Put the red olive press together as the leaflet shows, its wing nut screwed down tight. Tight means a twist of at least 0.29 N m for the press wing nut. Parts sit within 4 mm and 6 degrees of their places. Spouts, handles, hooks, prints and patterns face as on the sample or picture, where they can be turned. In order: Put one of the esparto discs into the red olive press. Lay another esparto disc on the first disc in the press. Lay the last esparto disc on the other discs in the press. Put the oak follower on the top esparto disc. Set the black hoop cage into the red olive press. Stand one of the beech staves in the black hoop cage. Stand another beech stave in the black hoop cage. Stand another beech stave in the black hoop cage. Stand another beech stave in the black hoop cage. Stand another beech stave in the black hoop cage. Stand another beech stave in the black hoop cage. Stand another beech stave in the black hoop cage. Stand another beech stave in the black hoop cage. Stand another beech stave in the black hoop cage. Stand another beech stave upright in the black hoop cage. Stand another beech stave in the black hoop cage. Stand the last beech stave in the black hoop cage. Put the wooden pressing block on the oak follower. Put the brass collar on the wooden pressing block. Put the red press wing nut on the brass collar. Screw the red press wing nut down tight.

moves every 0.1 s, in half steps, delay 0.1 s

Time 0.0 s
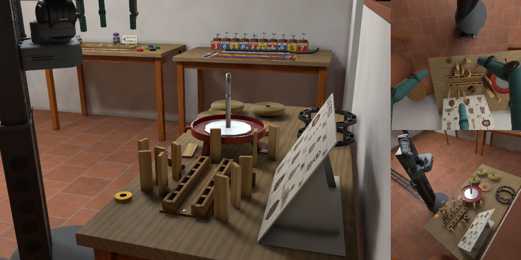C519 R442524527499600500467499594128e404447572

hold
R500504500
R500512500e500512500
R500524500e500528500
R500536500e500538500
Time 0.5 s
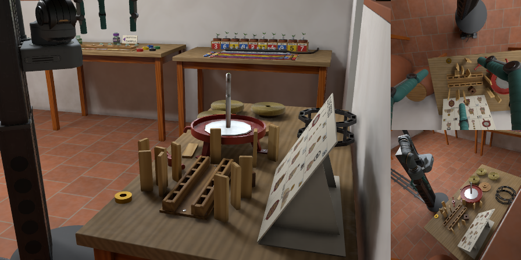C519 R442526527499600500467499594128e404448572

R500546500e500540500
R500552500e500540500
R500546500e500540500
R500540500e500540500
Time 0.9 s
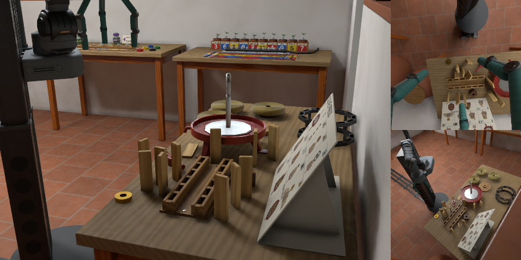C519 R442536527499600500467499594128e404457572

R500538500e500540500
R500540500e500540500
R500540500e500540500
R500540500e500540500
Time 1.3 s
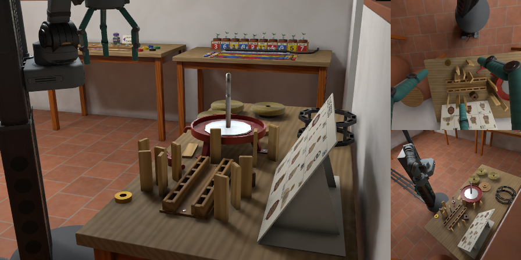C519 R442545527499600500467499594128e404466572

R500538500e500540500
R500538500e500540500
R500538500e500540500
R500538500e500540500
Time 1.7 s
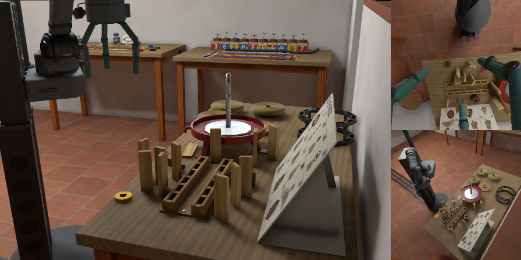C519 R442554527499600500467499594128e404475572

R500538500e500540500
R500536500e500540500
R500530500e500540500
R500518500e500528500
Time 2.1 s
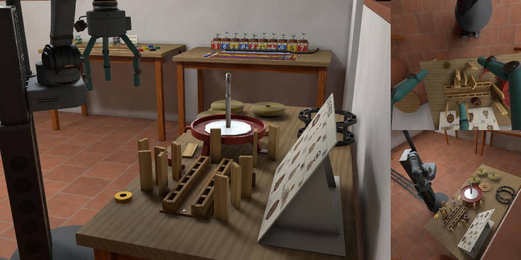C519 R442562527499600500467499594128e404484572

hold
R500502500
hold
hold
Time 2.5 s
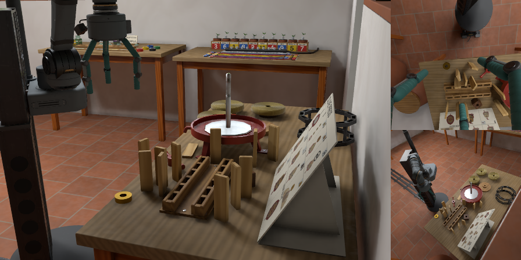C519 R442564527499600500467499594128e404487572

hold
R511504521497490497460
R523508545495478493460
R537512573491464493460
R549516597487454490460
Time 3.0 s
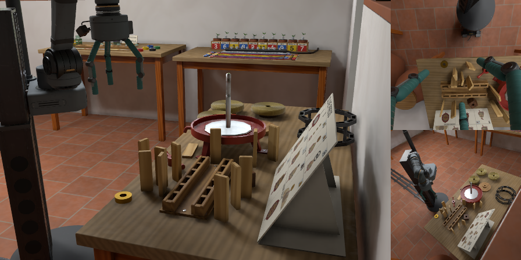C519 R445565532502600498459502591121e403486576

R556520609485448489460
R557520611484446492460
R554518610482448492463
R556518609482448492500
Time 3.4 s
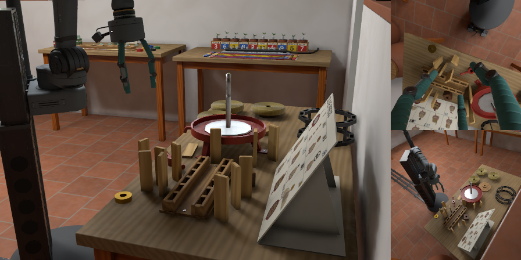C519 R456569554511599489428516568086e398483592

R556518609481448495500
R556520609479448496500
R556520609477450497500
R555518612475450497500
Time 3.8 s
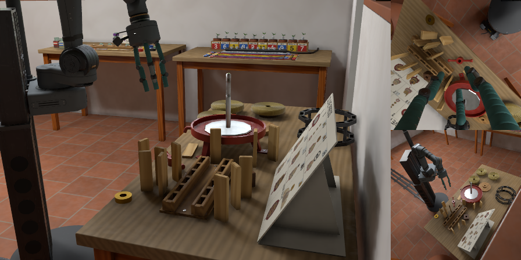C519 R469573578522595479409528531058e397483602

R554518610474450500500
R556520609472450501500
R554522610470452501500
R550524611468450502500
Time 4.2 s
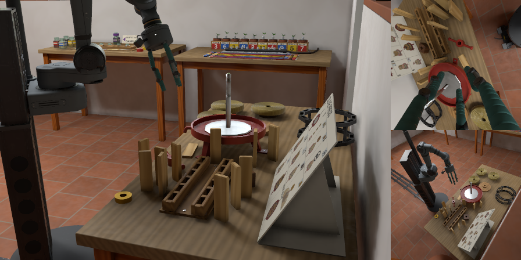C519 R481577603532590470405530488058e406483612

R547526613465448504500
R541530611463448505500
R531538606459448506500
R521544602454448508500
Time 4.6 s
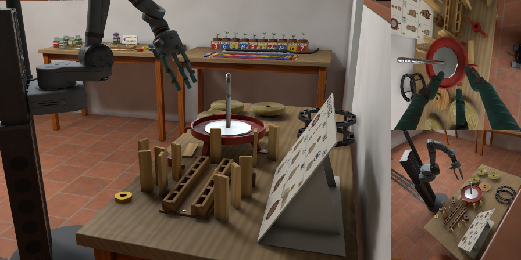C519 R491583628542582462418517446058e421485631

R510546598453448511500
R503548592451450512500
R497550586449452512500
R497550586448454515500
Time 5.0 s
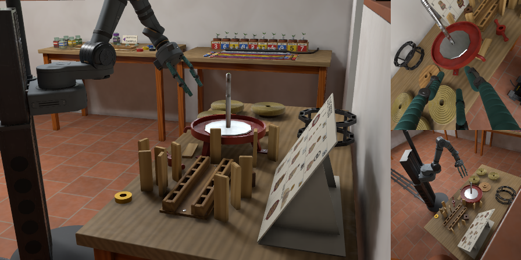C519 R494594649553570452446485417058e432493659

R494552585447458518500
R493552583445460518500
R493552583443462519500
R493552583443464519500
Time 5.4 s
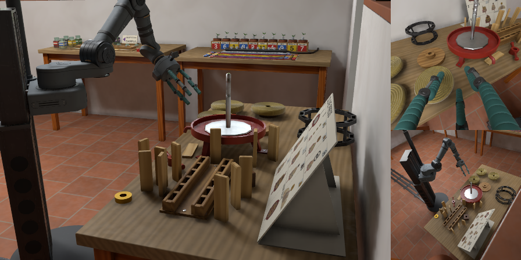C519 R493605668562556445478445420058e435510688

R493552583441466520500
R496550580440470523500
R499548570446476520500
R502544558452480520500
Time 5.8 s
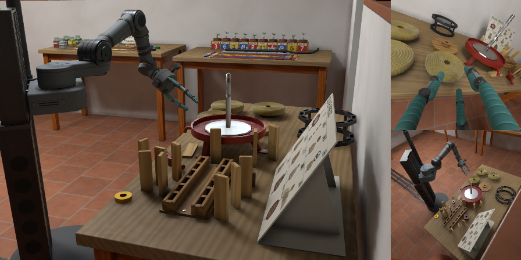C519 R491617686569540439507413451058e431533710

R507532538465484515500
R509520522478490509500
R506510508491494504500
hold
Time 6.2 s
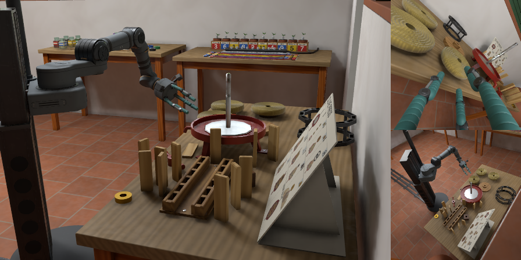C519 R492624696572529437521404480058e428549718

R500500500500498500500
hold
hold
R511510491
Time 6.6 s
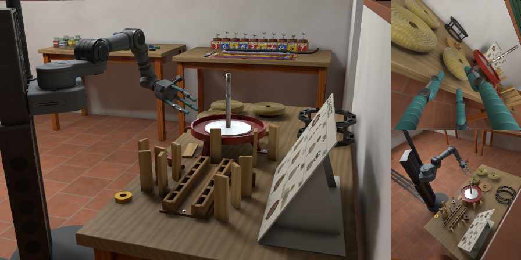C519 R492624696572529437522404481058e428550718

R521520483
R529526475501500502500
R530526473
R536520468
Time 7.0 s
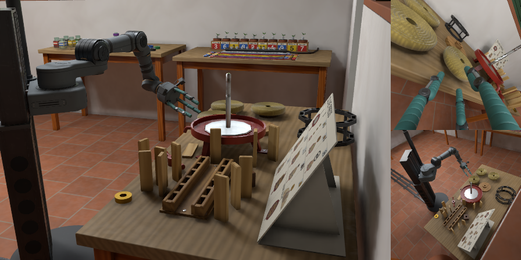C519 R496628693572529437522404481058e431553716

R542512465498498501467
R532502472497500497500
R517496484495500493500
R507488495492498490500
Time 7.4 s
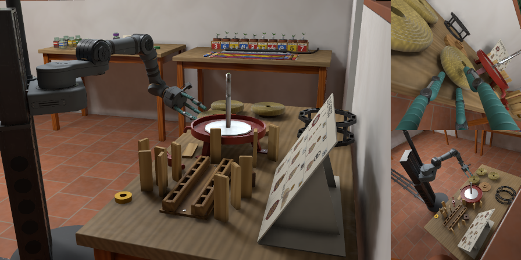C519 R504631686572528437522404482051e438556712

R499482498488500488500
R497482503491500489500
R495486504492500490500
R496490502495500493500
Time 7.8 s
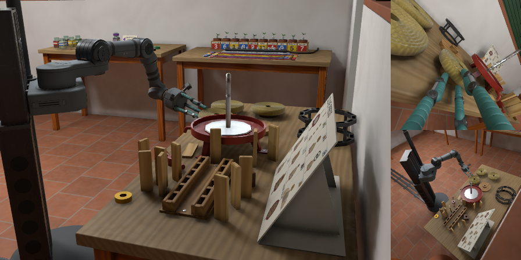C519 R505628685574519436515402488037e437560712

hold
hold
hold
hold
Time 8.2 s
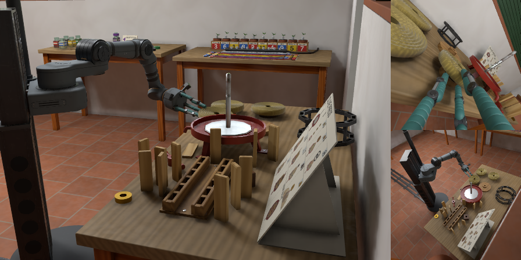C519 R504627686575516436513401490036e437561712

R500476496
R501450491497502497500
R503426475497506497500
R505412461496508495500
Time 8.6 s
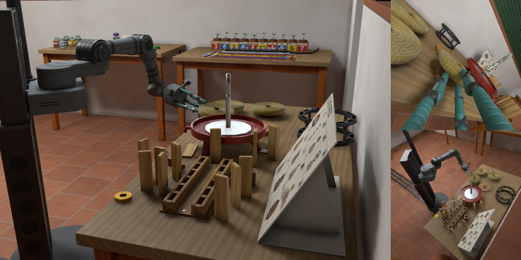C519 R505620684575515435512401491036e437556712

R509408449493510494500
R509408442492510492500
R509412438492512492500
R511414437492512492500
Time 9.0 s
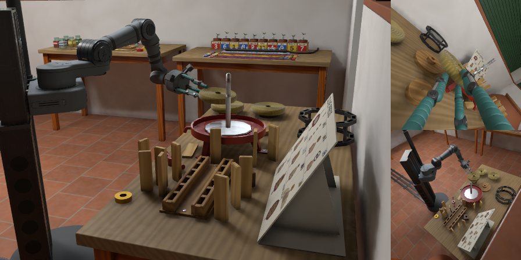C519 R507600673571511430509401493036e441539706

R511416433492512492500
R511416433493512494500
R510418431493512494500
R512420430492510492500
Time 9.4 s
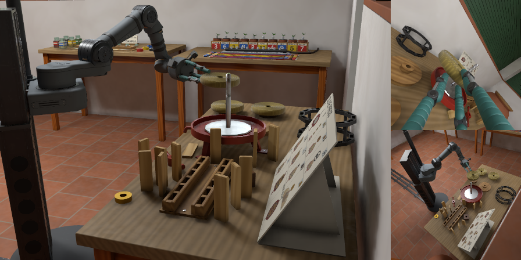C519 R510582658565507424505400496036e445525696

R512428426493510494500
R512434419493510494500
R515450411
R515466405497504497500
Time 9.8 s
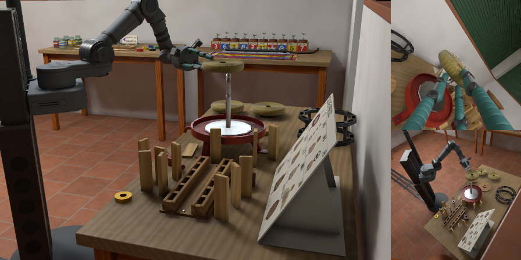C519 R513566641560502420502400499036e448513683

R516484407
R514498418
R509504444497500499500
R505506465
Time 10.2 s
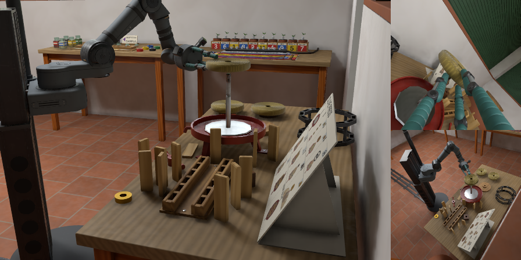C519 R516564622559501419501400499036e452508669

R502502484
hold
R498498501
hold
R498498501497500497500
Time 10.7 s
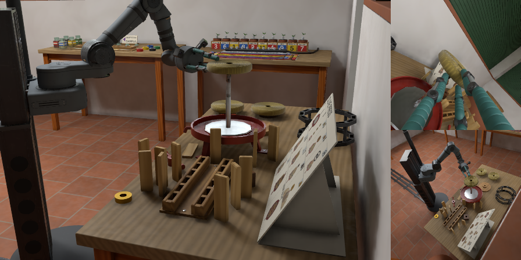C519 R517565619559502419502400499036e454509666

hold
R499506503498500501500
R498518505
R498528505500500500500
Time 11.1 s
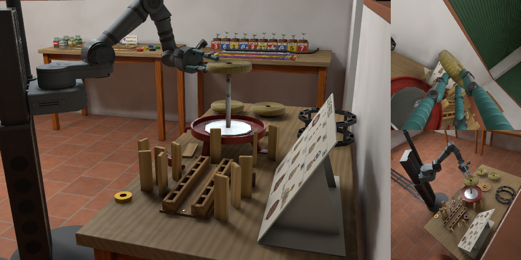C519 R517565619559501419502400500036e454509667

R499534503500500500500
R499548503
R500566500501500502500
R501582502
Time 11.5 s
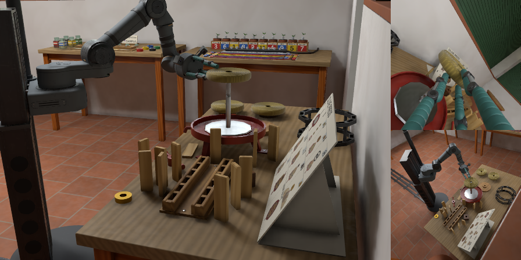C519 R516574620559502419502400499036e458516670

R500592500503500501500
R500592500503498503500
R500588500503498503500
R497578499505500502500
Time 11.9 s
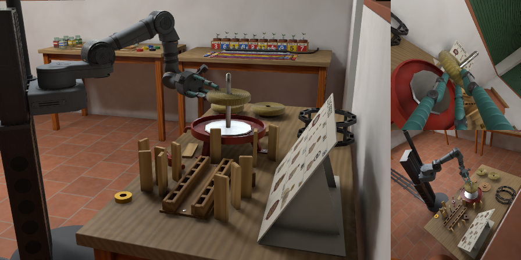C519 R516594620559505419504400497036e465531674

R499562498507500506500
R500544500509498507500
R499530498509500507500
R499518498507500506500
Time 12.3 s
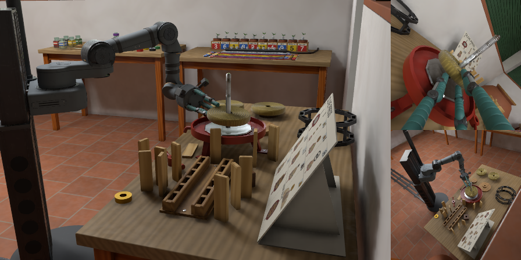C519 R516608620559512420508401491036e467540675

hold
hold
R500498500
hold
R500500500500500500510
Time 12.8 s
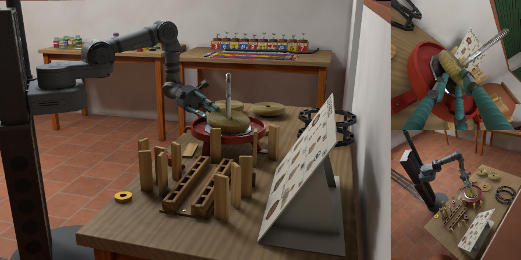C519 R516611620558517421511401487036e467539674

R499498498500500500509
R499498498
hold
R497498508
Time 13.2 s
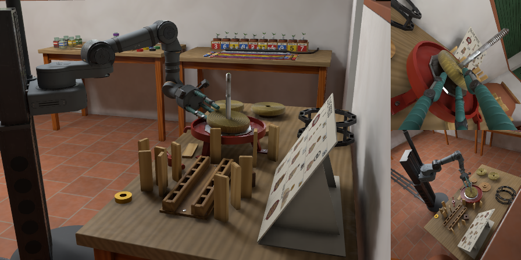C519 R516611619558517420512401487045e467539674

R487494521
R479492533
R475490539
R470490547500500500513
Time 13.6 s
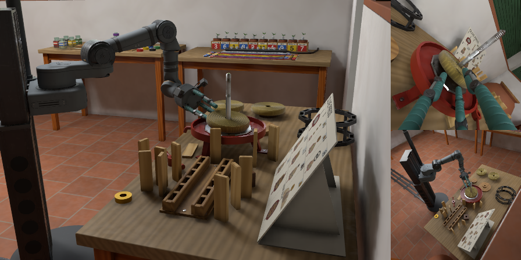C519 R513610623558517420511401487045e465538678

R465490562500498500500
R467494583501492502500
R476504603501486502500
R484514613501482502500
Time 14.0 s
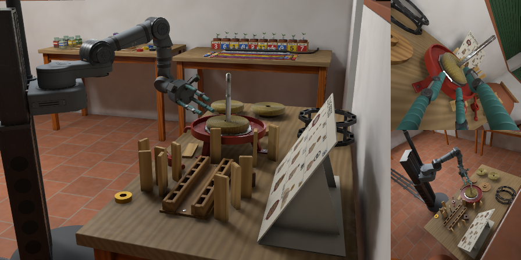C519 R506608637561517423512402488056e456536689

R490522617503478501500
R494526617503476501500
R499528617501476502500
R501530617501474502500
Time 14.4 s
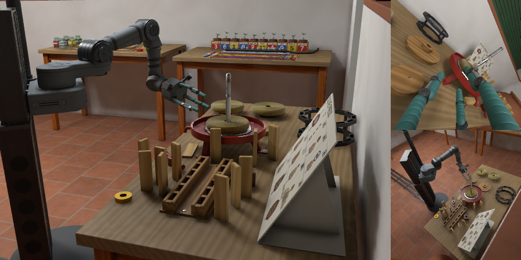C519 R504612662572519433515402489058e445540703

R501532617503474503500
R500530615503474503500
R501530617503474501500
R501532618502472499500
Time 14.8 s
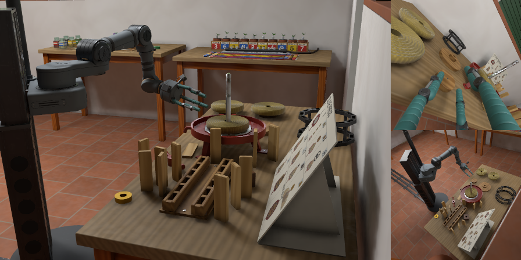C519 R504619688583520448518402491058e435547713

R505532617501472502500
R508530607501474502500
R511528595503478501500
R513522573502482499500
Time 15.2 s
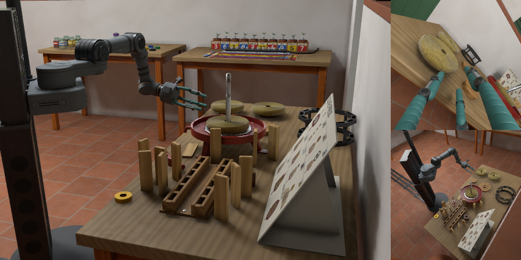C519 R504626714591521465520402494058e428556718

R513516547500486500500
R509508527
R505504511503496501500
hold
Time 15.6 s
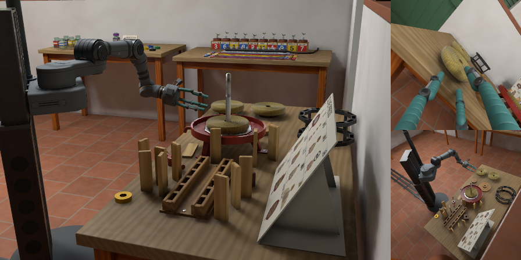C519 R507630725594521474520402496058e426562719

R501500497500498500500
hold
hold
R524502495
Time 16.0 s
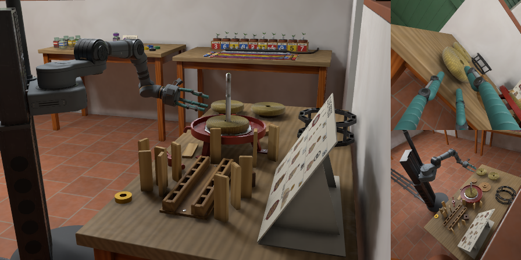C519 R507630726595521475521402495058e426561719

R547508487
R559510480
R556510483497500499467
R533498491498500494500
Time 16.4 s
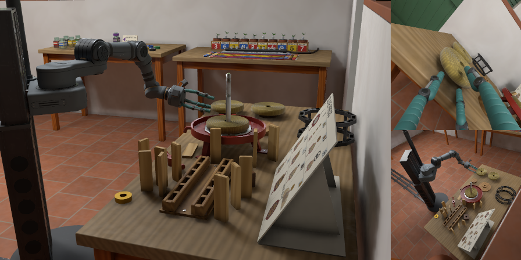C519 R515631723594521475521402495058e432564716

R513488495497500488500
R503484501496498486500
R497486499497500488500
R496490502499500492500
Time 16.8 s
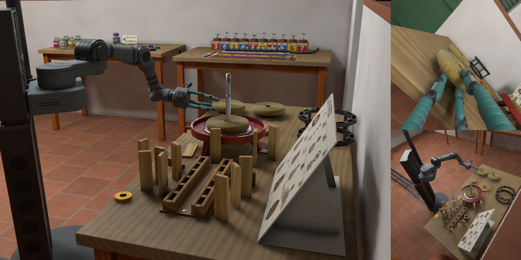C519 R520630722596514475514401498037e434569714

hold
hold
hold
R500476494
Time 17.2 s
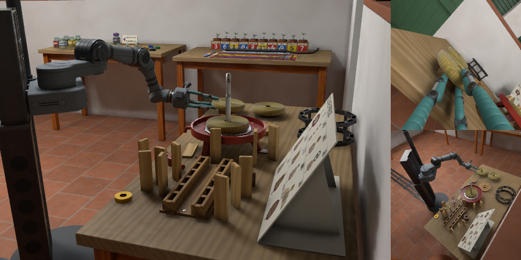C519 R519629722596511475511401498036e433570714

R499450483499502498500
R501428461499508498500
R501418439498514496500
R500420422498518496500
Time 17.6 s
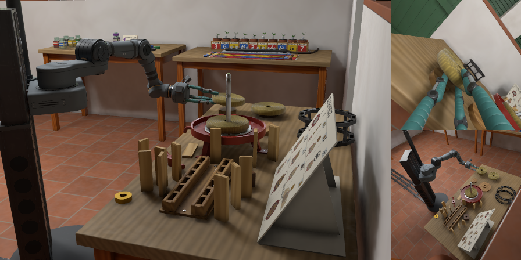C519 R519620718596512473512401498036e435559714

R499426414498518496500
R499432409498518494500
R500434407498520494500
R500436407498520494500
